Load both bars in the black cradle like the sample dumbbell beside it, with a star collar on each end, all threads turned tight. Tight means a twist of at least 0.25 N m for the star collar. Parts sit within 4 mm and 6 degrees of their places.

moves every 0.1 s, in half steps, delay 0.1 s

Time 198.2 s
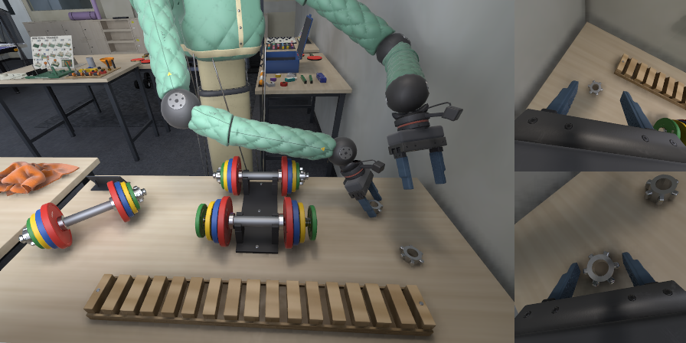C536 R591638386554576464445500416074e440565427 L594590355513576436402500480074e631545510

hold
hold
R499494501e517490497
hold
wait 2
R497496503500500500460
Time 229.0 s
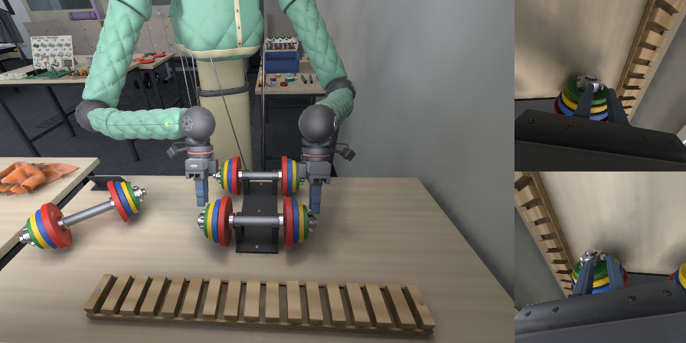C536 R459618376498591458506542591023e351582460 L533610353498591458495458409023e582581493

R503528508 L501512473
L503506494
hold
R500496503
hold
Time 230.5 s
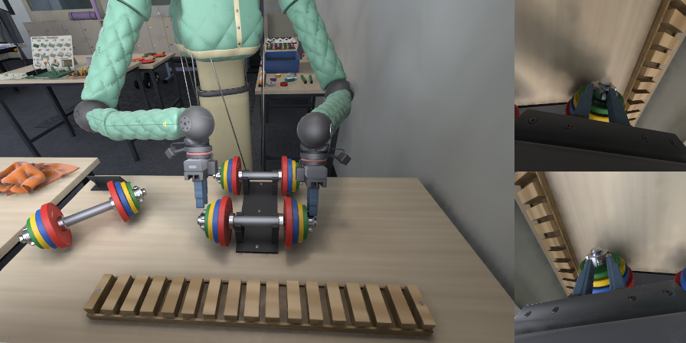C536 R460617376498591458505543590023e351581459 L534619370498591458495458410023e586586507

R503536508e510508507 L496454472
R499506458e518496478 L494444425
R495476424e523486456 L492458410
R493456411e525478444 L494484431
R494454422e524478448 L498508470
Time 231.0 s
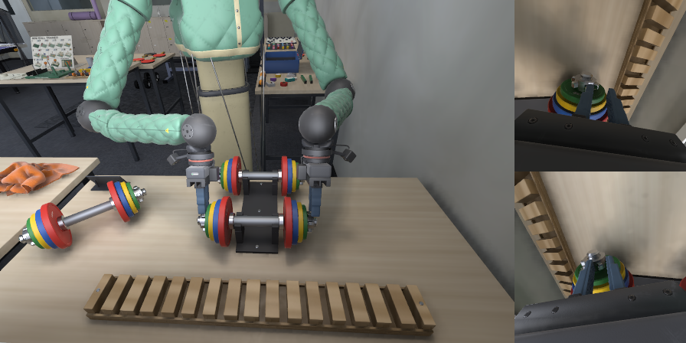C536 R459614360498591459505541591024e355580453 L532611352498591459495458409023e581580491

R500464486e511492480 L502524527
R507482554e498508514 L506532572
R508512596e490520540 L508538596
R508534593e490522543 L505536590
R504544556e499518530 L501496537
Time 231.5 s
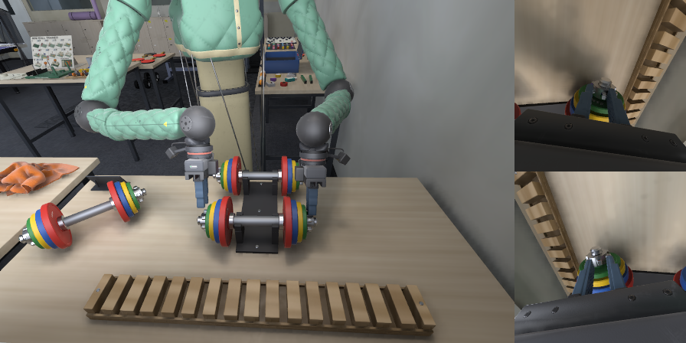C536 R460615374498591458505543590023e352582459 L533619368497590457495457410024e585586506

R502540513e509510511 L496454472
R500524497e511504500 L494444425
L493456408
L494484434
L498506468
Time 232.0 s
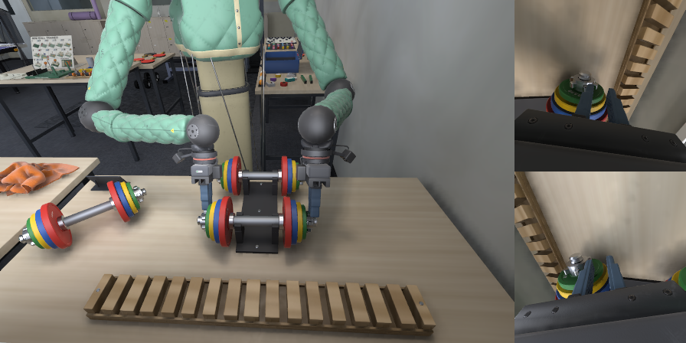C536 R460622375498591458505542591023e352583461 L532610352498591459495458409023e581581491

L500506492
hold
R501498501
hold
L501500499
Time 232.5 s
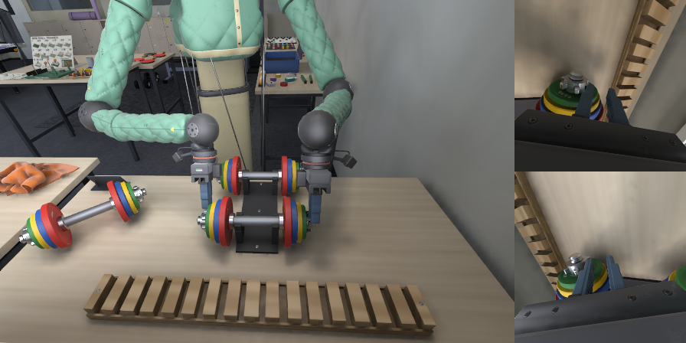C536 R460621376498591458505542590023e352583461 L532612351498591458495458409023e579581490

hold
R500490489 L500504517e506500506
R500476465 L503516547e515510531
R500470450 L504520554
R500474453 L504516537
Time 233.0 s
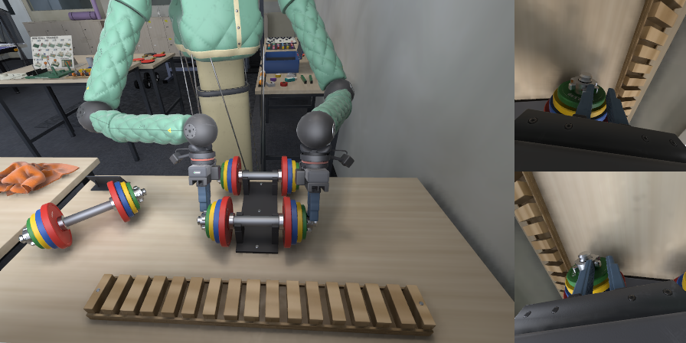C536 R460618368498591458505542591022e354581457 L532615358497591458495458410023e582583496

R499478463 L503504520
R498486479 L503486514
R500488494e508494486 L502466518508502500540
R500478506e504494487 L501446525520502499540
R500462517492502500540e498496496 L501438520528500499540
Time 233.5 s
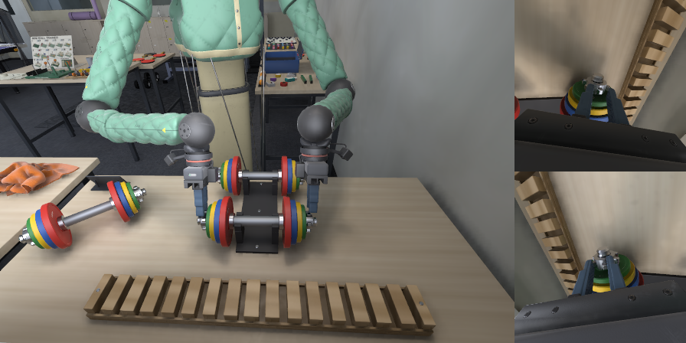C536 R460614364498591458505542590023e354580453 L532609363497593464494464407025e584581496

R502450530480502501540e489498506 L499442501530500498540
R504450540473500502540e494514527 L498458482528500496526
R503464549473500502528e507540559 L499482466527500498500
R504490551473500502500e521558586 L499514469528500499500
R504518545473500502500e527562600 L501544484531500499500
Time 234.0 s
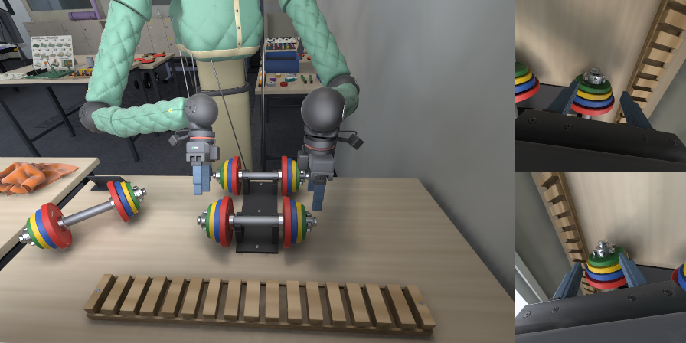C536 R461605375497578437505563577072e353586466 L532604357499600494494494400072e579573478

R505538524472500504500e525550590 L500566500532500498500
R501548487470500502500e529540571 L500574511531500496500
R498552459470500502500e535534556 L503572514521500498500
R497550442470500502500e549536550 L502568513511500500500
R497542436476500502500e547524523 L502552510
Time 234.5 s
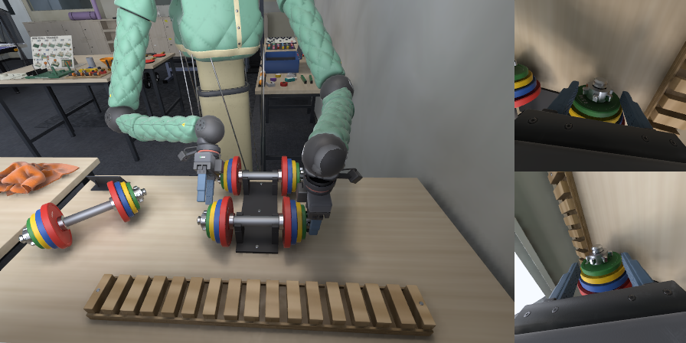C536 R460619367495559419503581558072e361598487 L532624359501599515494515401072e571572472

R499536443e538512498 L502532507
R499526455e538510495 L500516506
R499518472e538512503 L502504504
R498508487e527510504
hold
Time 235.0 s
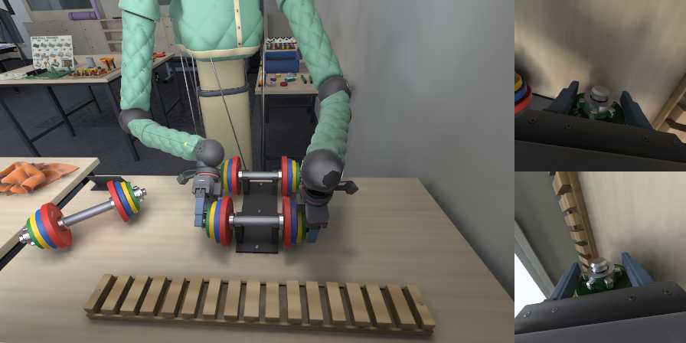C536 R459625358495556417503583556072e369601489 L532627360501599514494514401072e570573473

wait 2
R501498501
hold
R501498501499500499460 L500496503500500500460
R500496503499500499460 L500496503500500500460
R500496503500500500460 L500496503499500501460
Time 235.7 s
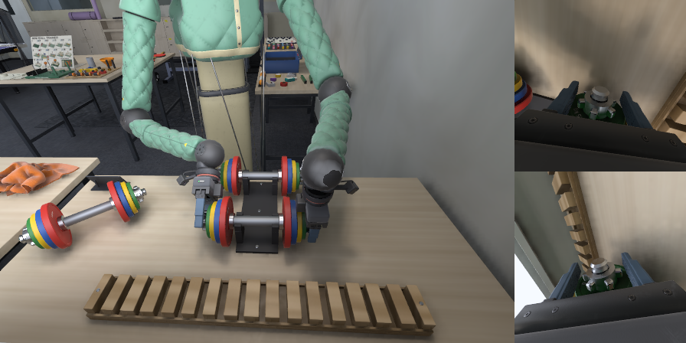C536 R460625358496556417504583556059e369601490 L532627360501599514494514401071e570573473

R500494503500500500490 L501498501497500500460
R501494501499500501490 L500498500499500499460
R500494503499500501490 L500498500500500500490
L500498500500500500490
L500498500500500500490
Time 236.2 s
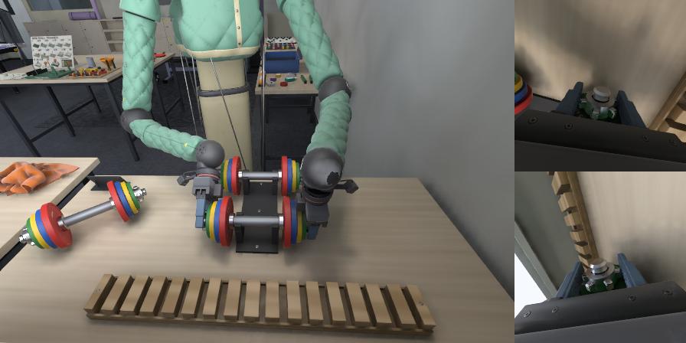C536 R460625358495556417504583556059e370601490 L532627360501599514494514401058e570573473

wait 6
R500492503
hold
hold
R499496504514500500500 L500498497483500500500
R499498507531500499500e510492463 L500496494468500502500
R500498508537500499500 L501496496462498502500
R500498508535500498500 L501496496462500502500
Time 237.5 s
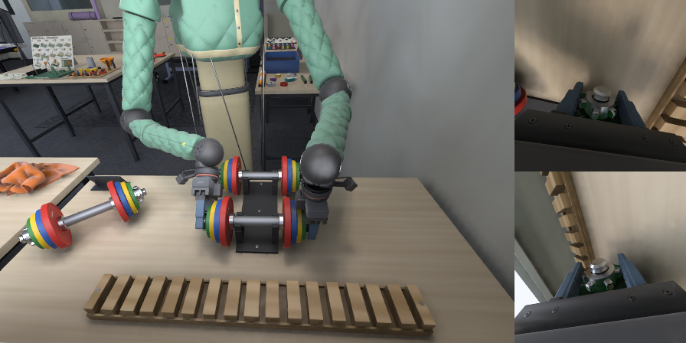C536 R460625359496568426504574567059e371600485 L532627359500600499494499400058e574577481

R500498508537500496500e523492456 L500496494462500502500
R499498507538500498500 L500496494463500504500
R499500507540500499500 L498496496462500502500e518518545
R499502504538502498500 L500496497463500501490
R499504504541502498500 L498494496462500502490
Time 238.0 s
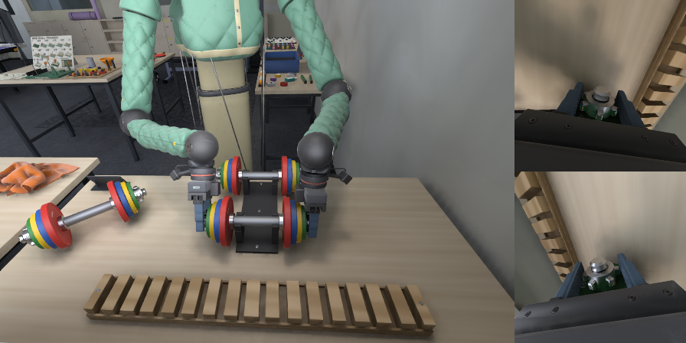C536 R460626361498587451505549587059e376599477 L532627357498594466494465406057e579583495

R500494500487498502500e494500503 L500498503511500500490
L500500503
hold
hold
hold
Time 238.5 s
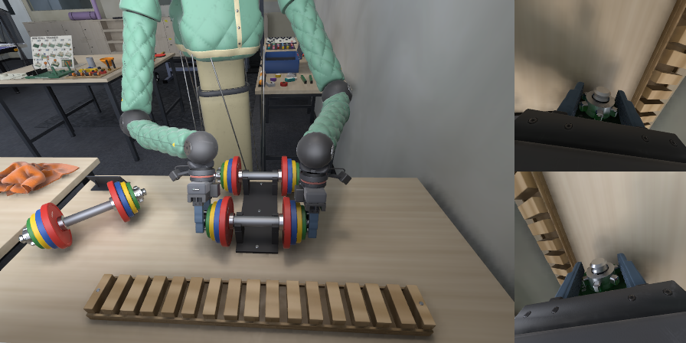C536 R460626360497587450505550586058e374599478 L532627357498595468494468406056e579582493

hold
R503494503506500500500 L502494504494498500500
R503494503510500498500 L502492504489498500500
hold
L500492503494500500500
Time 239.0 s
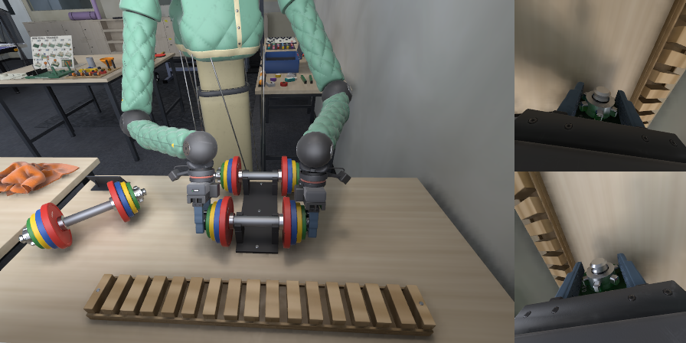C536 R460626360498589454505546589058e375599477 L532627357498593463495463407056e579583495

R501494501500502500500 L500492503497500500500
hold
hold
R502496504513500498500 L500492500486500500500
R503496506527500498500 L500492497472500501500
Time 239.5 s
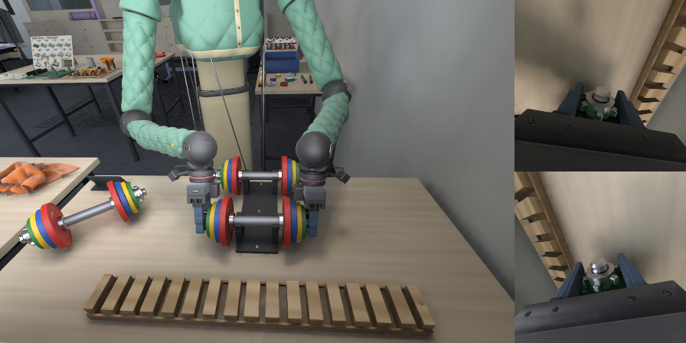C536 R460626361497589455505545589058e376599476 L532627357498592462495462408056e580584497

R503496506532502498500 L501490496466500501500
R502498504532500498500e533488457 L501490499466500501500
R502496504532500498490 L500490497466500504500
R500496506532500498490 L500490497465500502500
R499498501497500500490 L500498503504500498500
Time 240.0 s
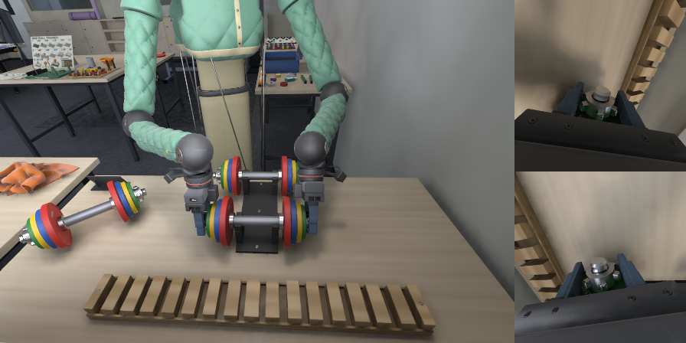C536 R460627362500599485506515599059e383597468 L532626356497577436496436423058e580589508

R499498499484500502490
R496498502494500500490 L496498502
hold
hold
R499500501506500500500 L499496501493500502500
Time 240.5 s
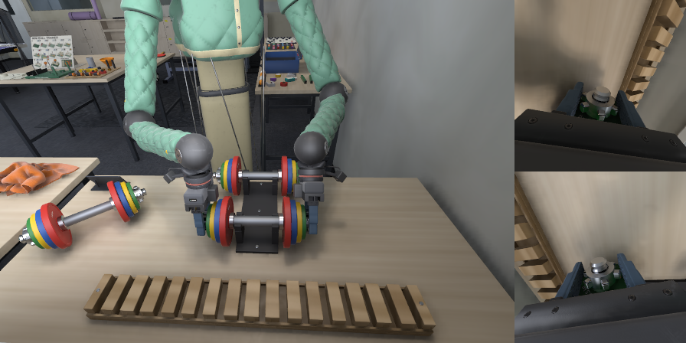C536 R460627362499598478506522597058e382597470 L532626356497582442495442419057e580588505

R497500503510500501500 L499494501490500502500
R497500500507500501500 L499494501493500502500
R497500500504500501500
hold
hold
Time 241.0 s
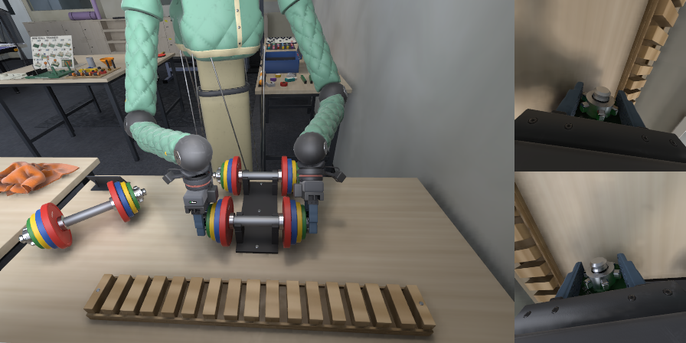C536 R460627362499599483506517598058e383597469 L532626356497579438496438421057e580589507

R496500502503500500500 L499494501497500500500
R497500503511500500500 L497494500487500502500
R496502504523500499500 L499492499477500501500e498508520
R499500507530500498500 L499490499470500502500
R497496506530500498500 L498490496470502502500
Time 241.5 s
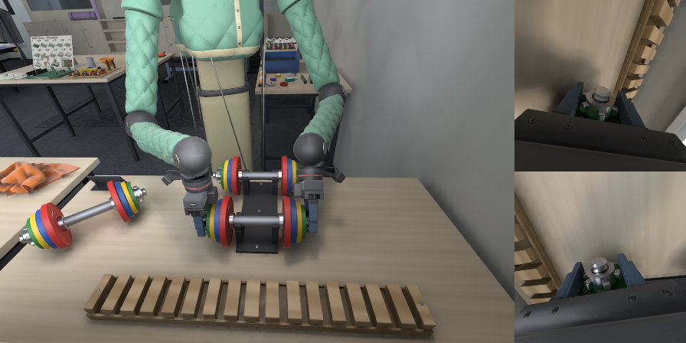C536 R460628363500600495506505600060e386596466 L532626355496571429496429429058e580591512

R499496501499500499500 L499496501500500500490
L499498504511498500490
L497496503503500500490
hold
hold
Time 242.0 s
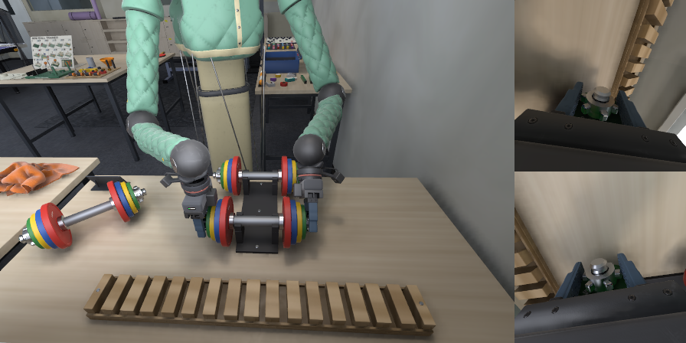C536 R460628363500600494506506600059e386597467 L532626355496571430496430429059e580591512

R497494503507500501500 L499494501494500500500
R497492503510500501500 L499492501489500500500
R497492503507500501500 L499492501492500500500
hold
hold
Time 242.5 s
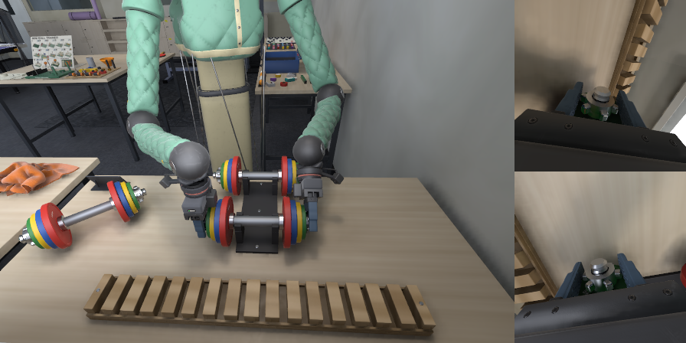C536 R460628363499600499506501600059e388596465 L532625355496567426496426433059e579592514

hold
hold
L497492503
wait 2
R497492503510500498500 L496490502492500500500
R497492506518500498500 L496488502483500500500
R497492506523500499500 L497488500479500502500e489510514
R499496501497500500500 L499498501503500500500e500494483
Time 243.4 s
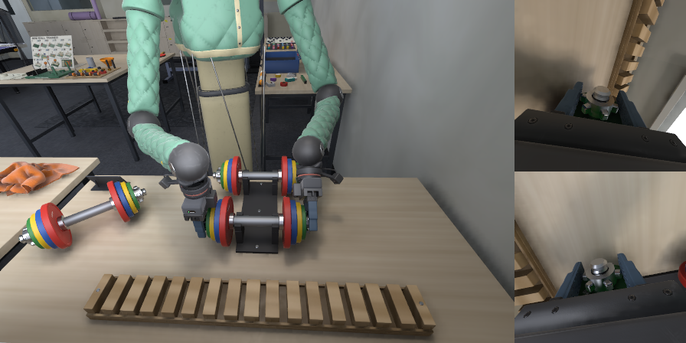C536 R460628363500600505506495600059e390596464 L532625355496563422496422437059e578593517

Le499490472
hold
R497496500500498500500
hold
hold
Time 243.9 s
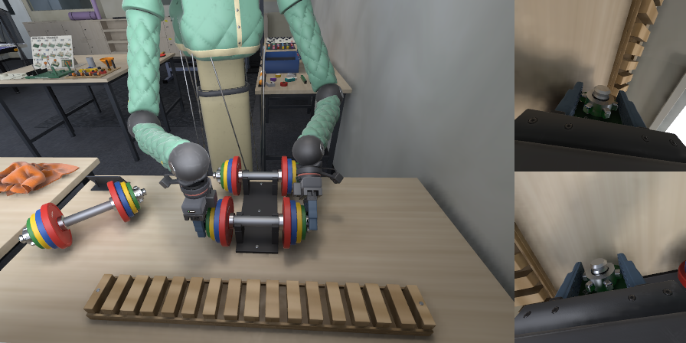C536 R460628363500600501507499600059e389596465 L532625355496565424496424435059e578592515

R499494499506498500500 L499500499494500500500
R499492499510496498500 L499500499490500502500
R499492499507496498500 L499502499493500502500
hold
hold
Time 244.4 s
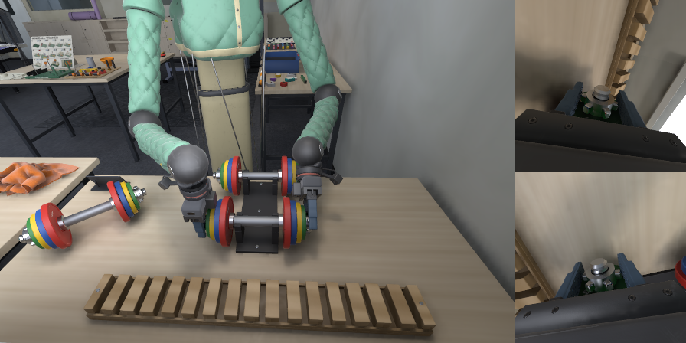C536 R460628363500600506506494600059e390595464 L532625355495561421496421439059e577593517

R497492500510498498500 L500502497493500502500
R497492500516498498500 L498500496487500502500
R497492500516498498500 L500500497489498500500
hold
hold
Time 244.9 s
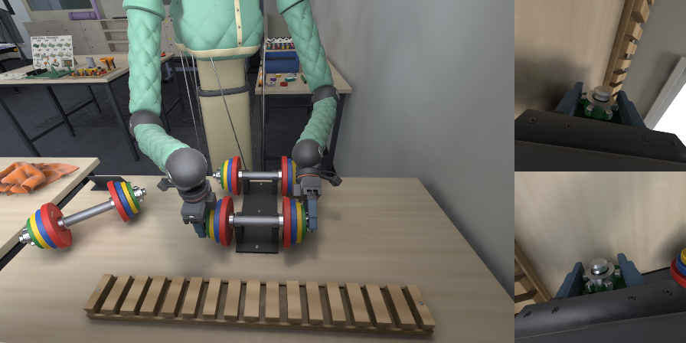C536 R460628364501599512506488599059e392595462 L532625354495556418497417444059e575595519

R497492500510498498500 L499498501494500500500
R497492500514498500500 L499496501489500500500
R497492500513498498500 L500496503489500500500
hold
hold
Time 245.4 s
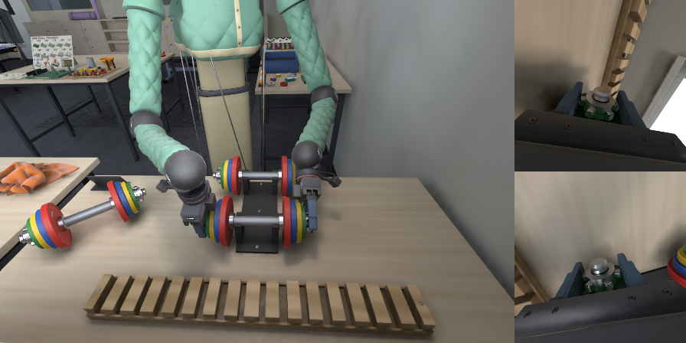C536 R460628364501599515506485599059e392595461 L532625354495554416497416446059e574595520

R499496501500500500500
hold
hold
hold
R500496503500500500500
hold
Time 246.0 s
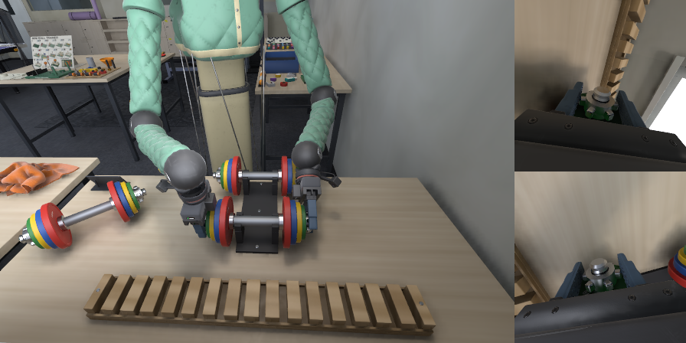C536 R460628364501599514506486599059e392595462 L532625354495552415497415448059e574596521

hold
hold
R500496503500500500500
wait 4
R500496503500500500515 L500498503500500500515
hold
hold
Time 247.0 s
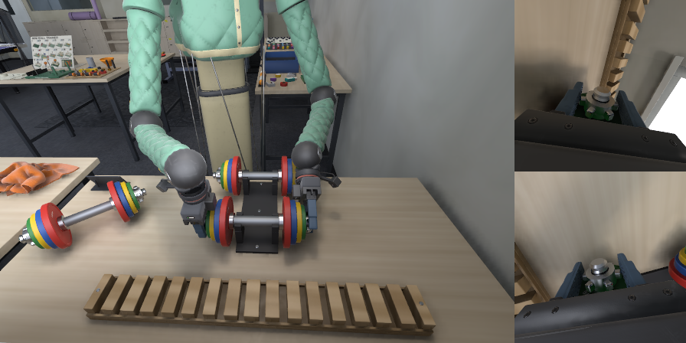C536 R460628364501599513506487599071e392595462 L532625354495552415497415448073e574596521

hold
L499496501
hold
hold
hold
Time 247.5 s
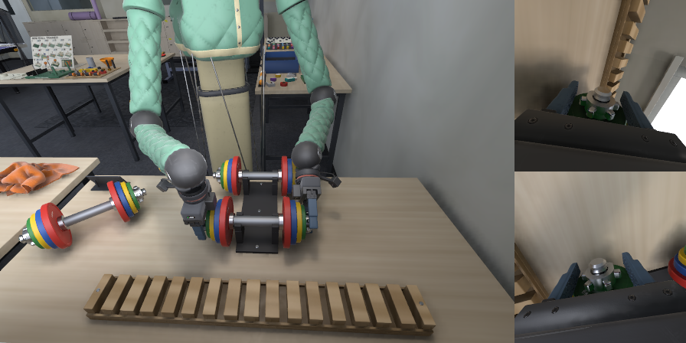C536 R460627364501599513506486599074e392595462 L532625354495552415497415448074e574596521

hold
R499498501
R499500501 L499498501
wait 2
L501498501
hold
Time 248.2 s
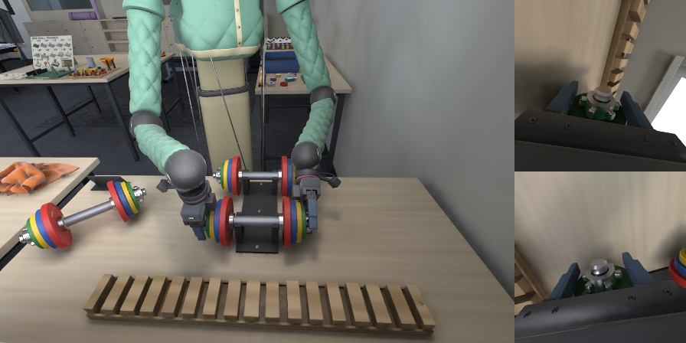C536 R460628364501599513506486599074e392595462 L532625354495552415497415448074e574596521

R499492499 L500494506
R498480496 L500488517
R497464494 L502480532
R498444493 L503468549
R494428492e495478462 L504458551499500501506e523496531
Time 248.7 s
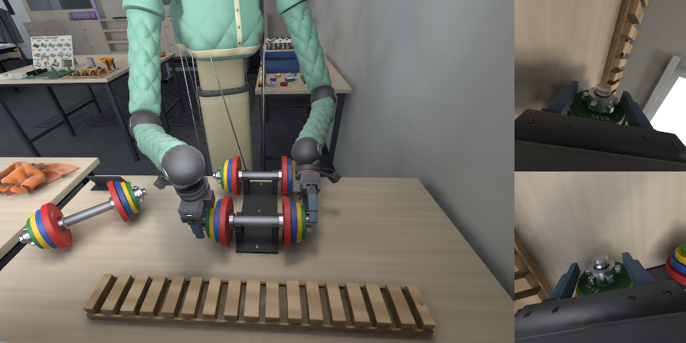C536 R460621362501599513506487599074e393594460 L532621360495552415497415448074e576596527

R486422495e463466449 L510454539e529490516
R474422495500500500506e430452437 L514444511e528486491
R462426497e413442437 L522434480e529478461
R459436497e421444447 L527426457e528472441
R465446500e440452459 L530424445e525468430
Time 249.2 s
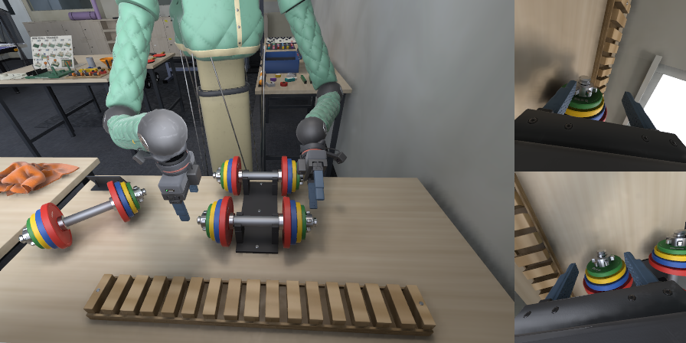C536 R451600360501599513506487599080e373582446 L538603358495552415498414448080e584592525

R476460502e462466470 L528434447e519470433
R486472503e480478478 L524444457e514474442
R493482504e493486485 L519456468
L512472481
L507484490
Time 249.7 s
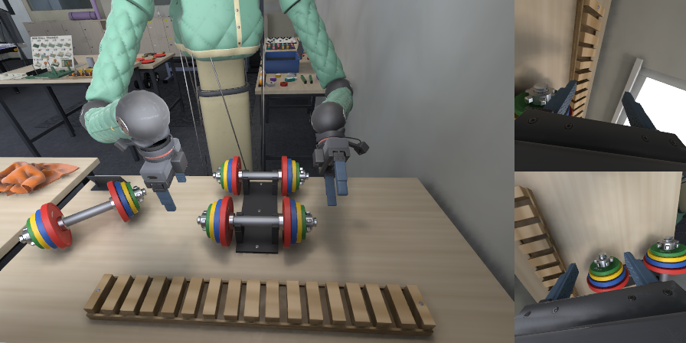C536 R449595361501599513506487599080e366577443 L543593349495552415498415448080e588586513

hold
R499496501
hold
L500496503
hold
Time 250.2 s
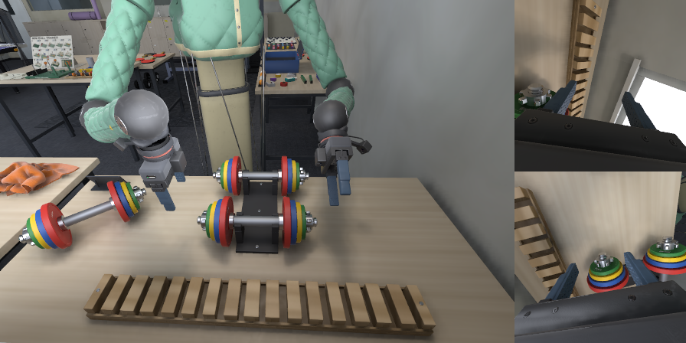C536 R448595360501599513506487599080e366577443 L543592348495552415498414448080e588586512

hold
hold
hold
hold
hold
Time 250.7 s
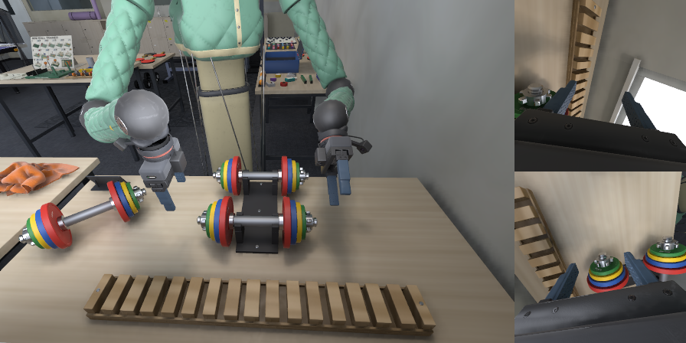C536 R448595360501599513506487599080e366577443 L543592348495552415498414448080e588586512

hold
hold
hold
hold
hold
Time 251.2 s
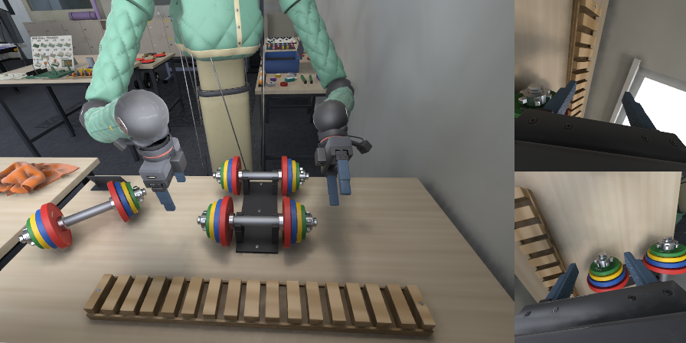C536 R448595360501599513506487599080e366577443 L543592348495552415498414448080e588586512

done
